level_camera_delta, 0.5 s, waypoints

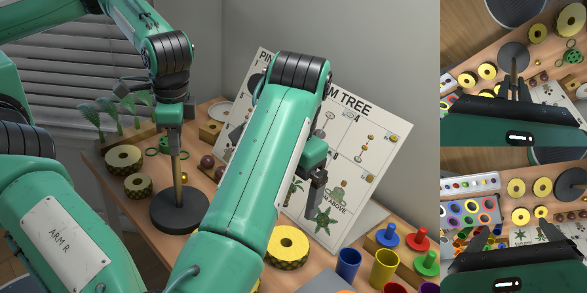R 106 484 503, 0 100 0, -65 0 76, 110. L -91 530 682, 1 100 0, 3 0 100, 18. Camera 727, 0 61 79, 100 0 0

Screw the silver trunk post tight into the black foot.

R500500500500500500500 L500500500500500500521
